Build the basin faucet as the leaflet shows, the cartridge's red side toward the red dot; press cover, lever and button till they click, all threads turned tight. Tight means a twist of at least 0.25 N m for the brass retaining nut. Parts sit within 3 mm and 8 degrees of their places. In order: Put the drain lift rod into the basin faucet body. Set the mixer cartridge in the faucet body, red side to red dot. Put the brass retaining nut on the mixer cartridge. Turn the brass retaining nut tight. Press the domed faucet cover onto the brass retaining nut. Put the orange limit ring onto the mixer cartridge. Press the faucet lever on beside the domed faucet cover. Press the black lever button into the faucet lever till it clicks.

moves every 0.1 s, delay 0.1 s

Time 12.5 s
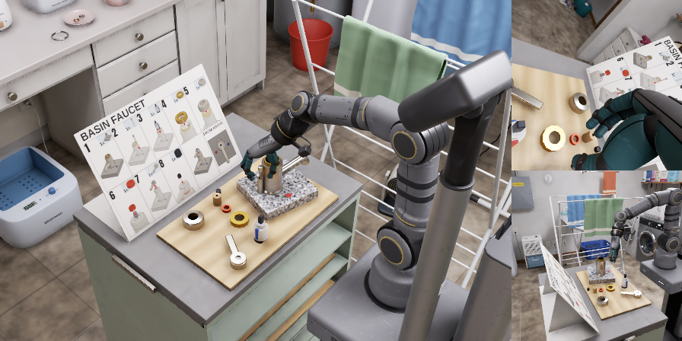C541 R505757541501600501401501490031t513518605i521561606m506561605e578683491

R500541460499460501500
R500528476499474500500
hold
R500506496
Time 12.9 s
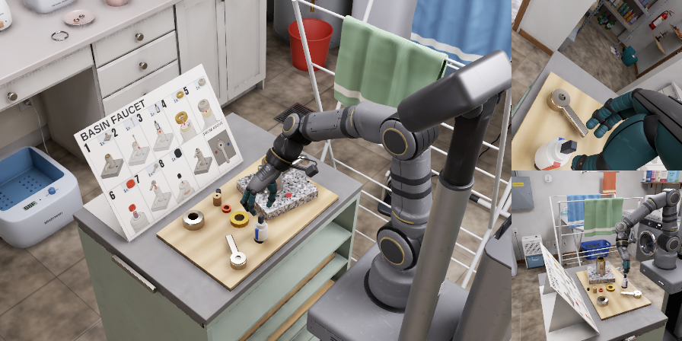C541 R505769528500600500414500449031t512517605i521561606m506561605e574684495

hold
hold
hold
hold
R500512501
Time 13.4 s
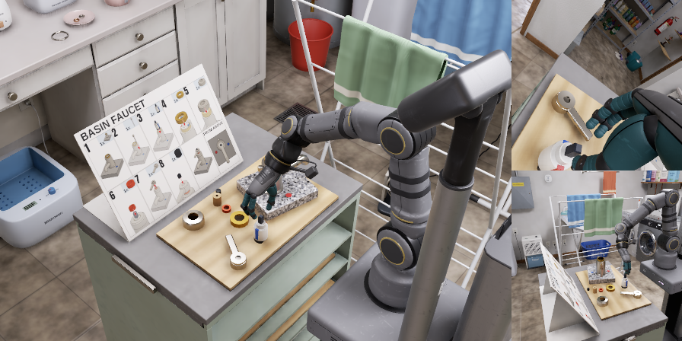C541 R505770528500600500414500448031t512517605i521561606m506561605e573684496

R500524502
R501532502
R501531502
R501522501
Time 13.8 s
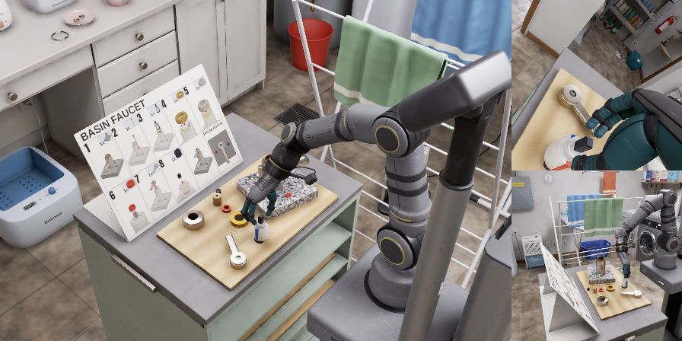C541 R505776528500600500414500448031t512517605i521561606m506561605e571685498

hold
hold
R500501500
hold
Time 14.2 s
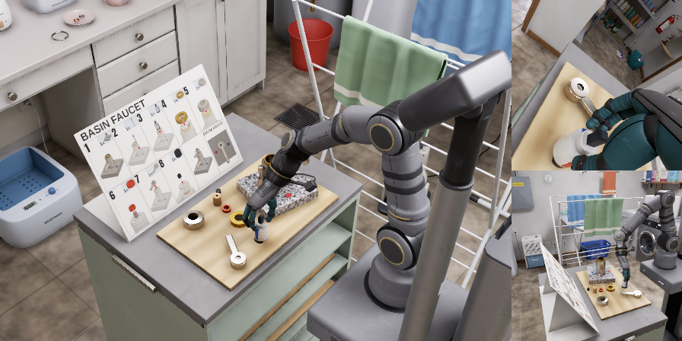C541 R505781528500600500414500448031t512517605i521561606m506561605e569686500

hold
Rt500506500i499494500m500495500
hold
Rt500506500i500494500m500495500
Rt500505500i500494500m500495500
Rt500500499i500498500m500495500
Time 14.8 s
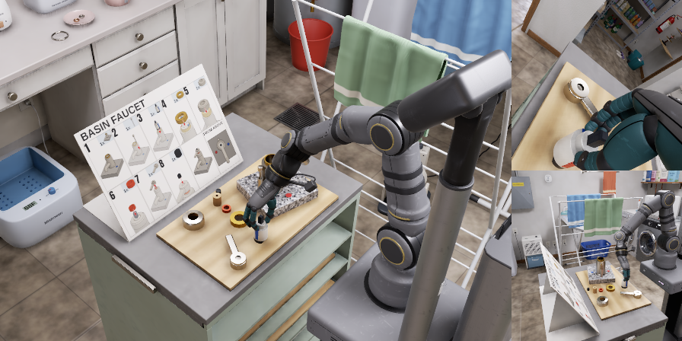C541 R505781528500600500414500448021t513522605i520556606m506556605e569686500

Rt500502499i500498499m500499499
Rt501510497i499496498m500497498
Rt502518495i499493497m499495497
Rt502521493i499490497m499492497
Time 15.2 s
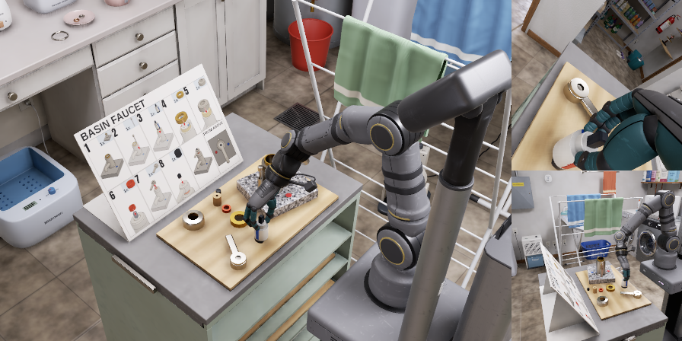C541 R505781528500600500414500448019t512523604i520554605m506554605e569686500

Rt502519494
R500494501500502500500i498490497m500491497
R500484501500506500500
R500470502500515500500
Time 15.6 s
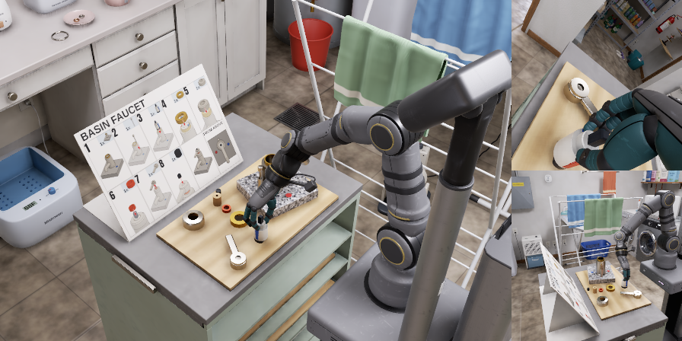C541 R505780528500600500414500449017t512525604i521554605m505554605e569686500

R501456503500529500500
R501446506500541500500
R502440510499549500500
R503439517499552500500
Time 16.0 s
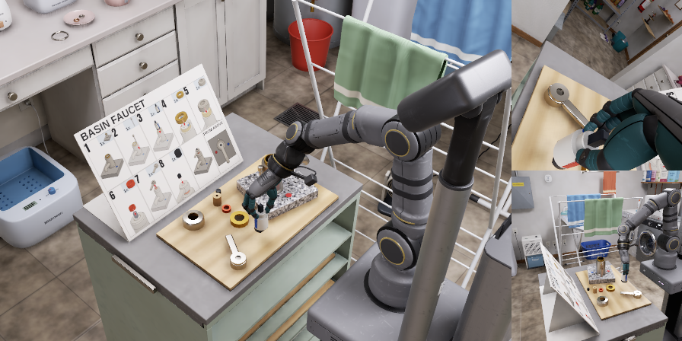C541 R505769529501600500404501470017t513525604i520554605m505554605e577684492

R504441525500554501500
R506446534500554501500
R508453542500555501500
R509464550500555500500
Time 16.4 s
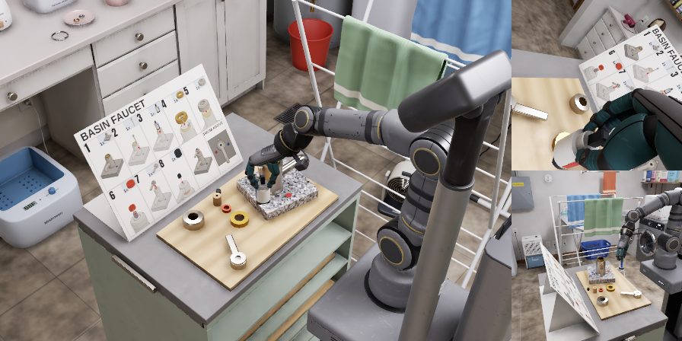C541 R506750537501600500405501532017t513525604i520554605m505554605e586684478

R510476557500555500500
R511489560500554500500
R511501561500553500500
R511510555500549500500
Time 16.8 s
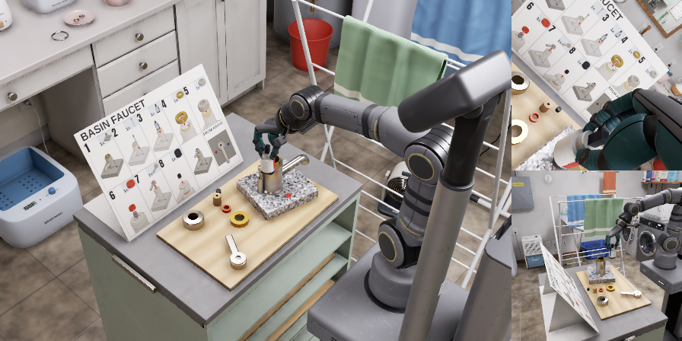C541 R509742553501600499438501579017t513525604i520554605m505554605e580683480

R508516544501541500500
R505516530501530501500
R503511516
hold
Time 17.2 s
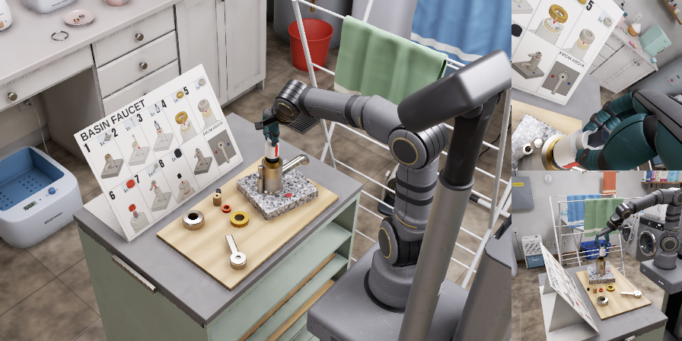C541 R511746566500600499476501597017t513525604i520554605m505554605e577684490

hold
R500501501500501500500
hold
hold
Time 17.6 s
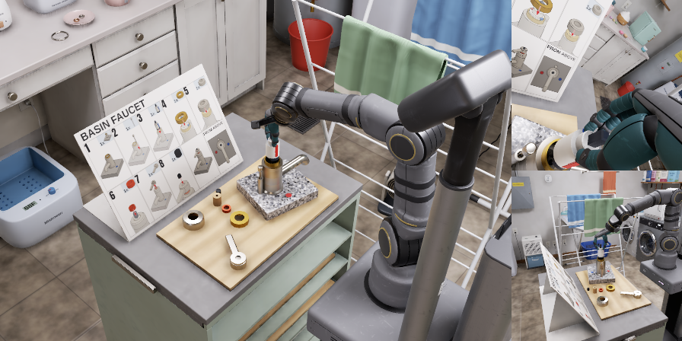C541 R512747567500600499480500598017t513525604i520554605m505554605e576684491

hold
R500501501500501500500
R501502501
R501504501
R500505501
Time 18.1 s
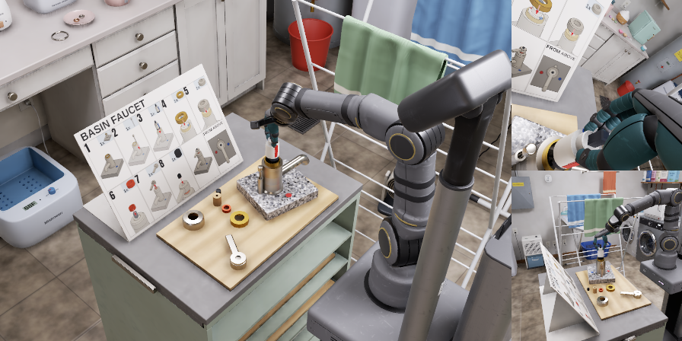C541 R512747567500600499481500598017t513525604i520554605m505554605e576684491

R500507501
R500510501
R500514500
R500518500
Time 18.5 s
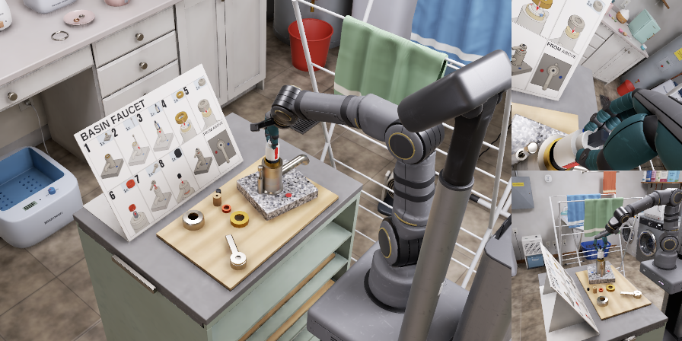C541 R512749567500600500481500598017t513525604i520554605m505554605e576684491

R500521501
R500522501
R500521501
R500518501
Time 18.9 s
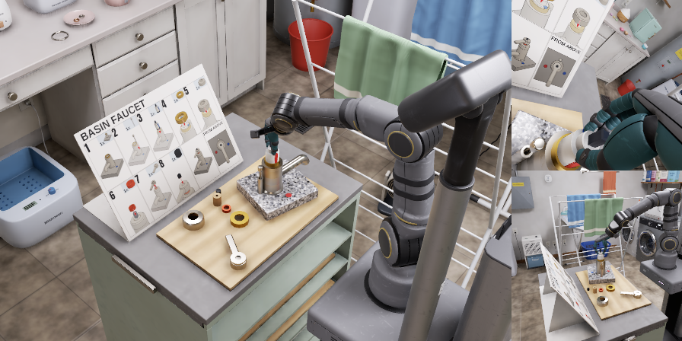C541 R512754567500600500481500598017t512525604i520554605m505554605e576684493

R500516501
R500515501t501518494m500491496
hold
hold
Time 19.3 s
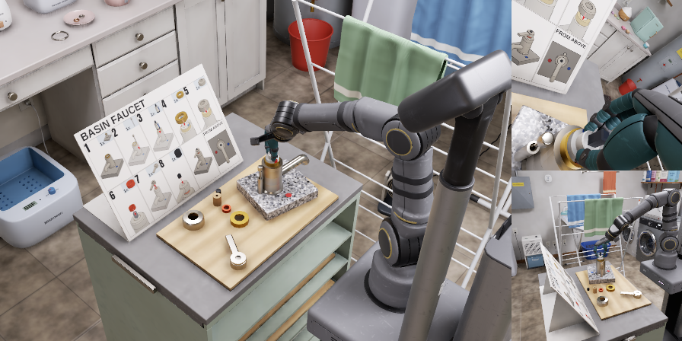C541 R512759567499600500481500598017t512524604i520554605m505554605e575684495

R501504501
R501502501
R501501501
hold
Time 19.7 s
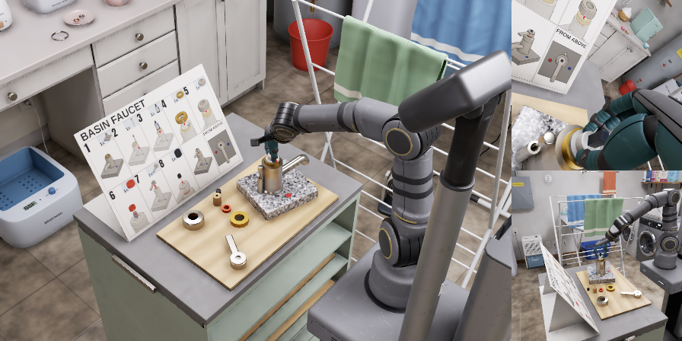C541 R512759567499600500481500598017t512524604i520553605m506553605e575684495

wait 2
Rt501514496i499493499m499494498
R500500501t500505499i500498499m500498499
Rt500499500i500501500m500501500
R500498501t500499500i500501500
R500487500500493500500t500498500i500502500m500502500
R499475499500484500500t500498500i500502500m500502500
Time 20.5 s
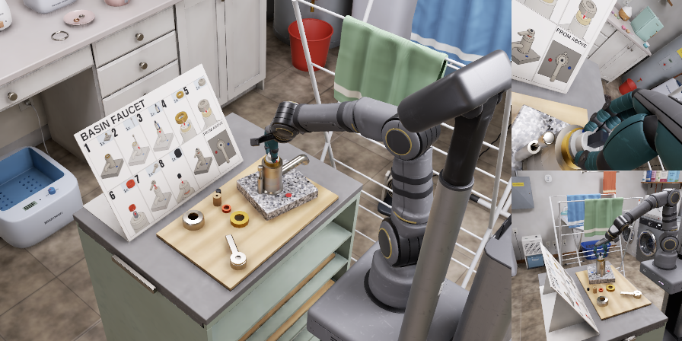C541 R512759567500600499481500598020t512522604i520555605m505555605e575684495

R491463490500471500500t500495500i500506500m500506500
R482462480500461500500t500490500i500511500m500511500
R471485469500453500500t500485500i500516500m500516500
R465517462500448500500
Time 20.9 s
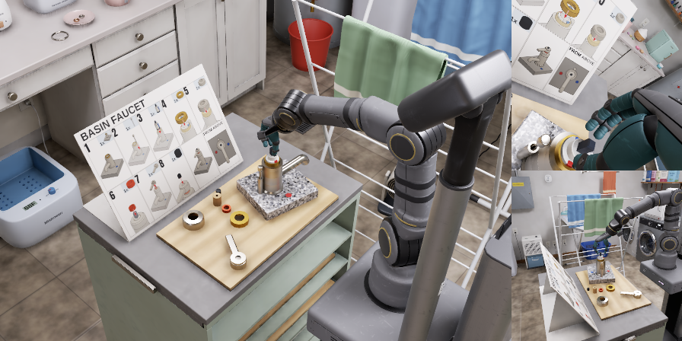C541 R510751565500600499459501591031t512517605i520561605m506561605e577683489

R464546461500446500500
R466563463500446501500
R469571466500447501500
R472573470500449501500e486515561
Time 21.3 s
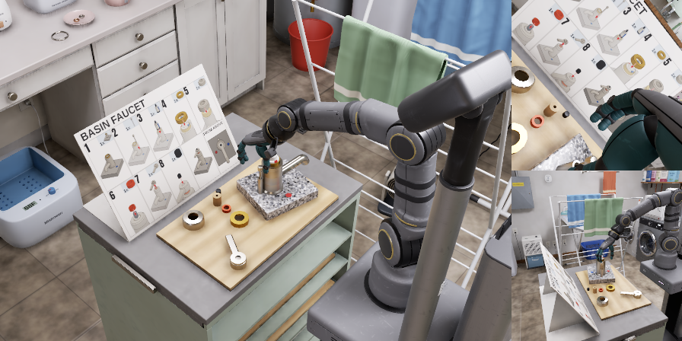C541 R499759553501600499417501556055t512506605i520573605m506573605e576684492

R478565476500456501500e489519564
R484553482500464501500
R490533489500476501500
R495517494500487501500
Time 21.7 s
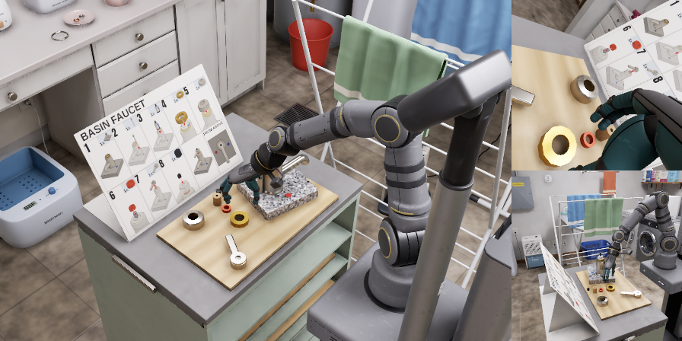C541 R492780545501600500400501510055t512505604i520573605m506573605e572688510

hold
hold
hold
hold
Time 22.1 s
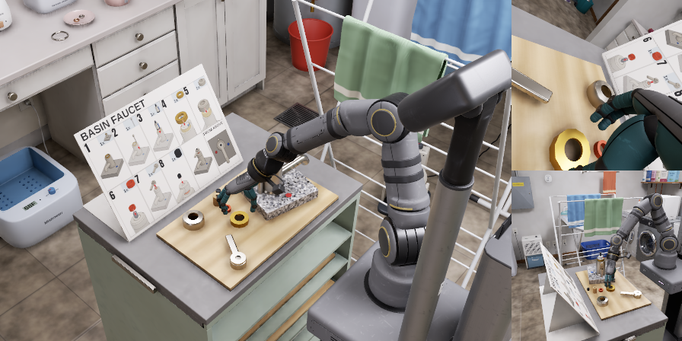C541 R491784543500600500400500498055t512505604i520573605m506573605e571691515

R500510500
R500519500
R500525500
R500524500
R500516500
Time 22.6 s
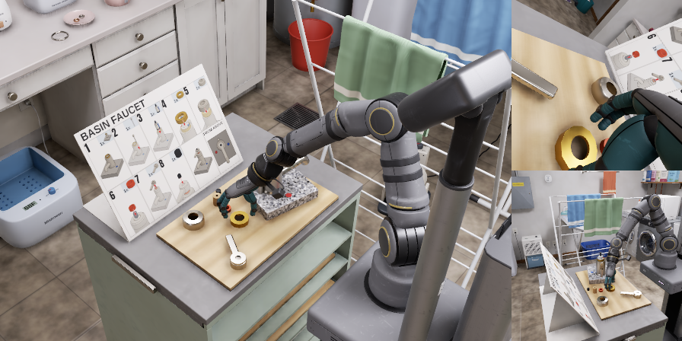C541 R491788543500600500400500499055t512505604i520573605m506573605e571692518

R500509500
hold
hold
Rm500501501
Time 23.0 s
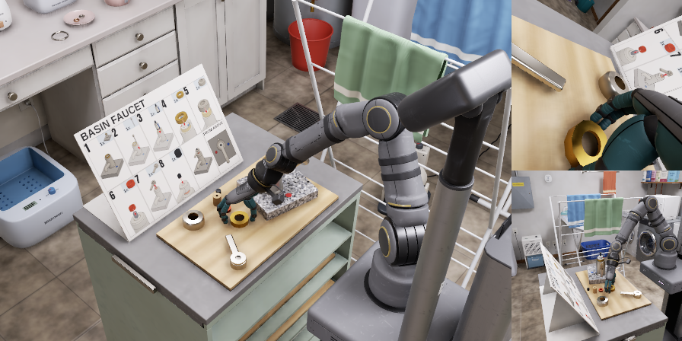C541 R491792543500600500400500499055t512505604i520573605m505573605e570694521

R501501500500499500500
hold
hold
hold
R500501500t501503500i500497500m500498500
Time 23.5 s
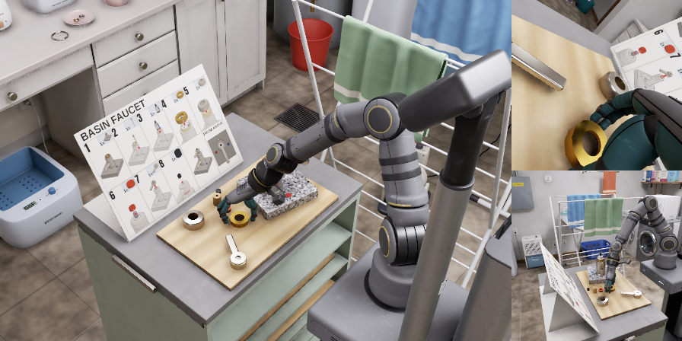C541 R491792543500600500400500498056t512505604i520573605m505573605e571694521

Rt501505500i500494500m500495500
hold
Rt500505500i500495500
Rt500505500i500495500m500495500
Rt500499500i500495500
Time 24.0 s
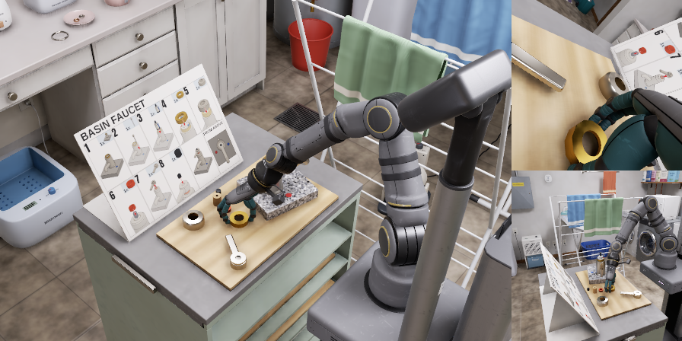C541 R490792543500600500400500498048t513509604i520567605m505571605e571694521

Rt500499500i500501500m500495500
Ri500501500m500495500
hold
Rm500495500
hold
Rm500495500
Rm500495500
hold
Rm500495500
Rm500495500
hold
Rm500495500
Rm500494500
hold
